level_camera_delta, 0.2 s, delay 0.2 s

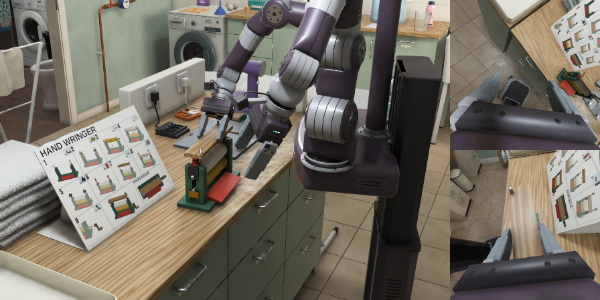R -46 642 1568, -26 70 -66, -93 -1 36, 55. L 48 476 1045, -42 89 16, -18 -26 95, 94. Base. Camera 836, 0 40 92, 100 0 0

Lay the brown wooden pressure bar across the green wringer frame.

R500500499500500500515 L500500500 B500500500
